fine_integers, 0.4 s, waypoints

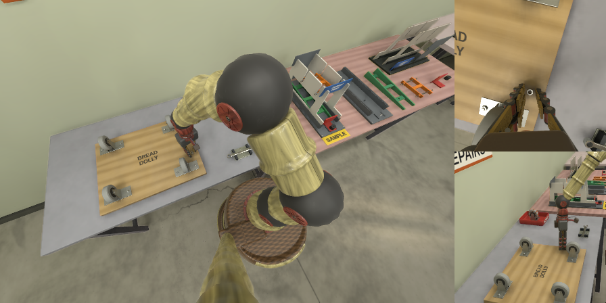R 428 258 52, 0 8 -100, 39 -92 -8, 24. Camera 34 177 800, 40 -13 -91, -29 -96 0
42768,25763,5209,-30001,-6098,-214,2400

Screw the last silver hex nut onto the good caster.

42685,25775,4640,-29968,-6090,-276,2402
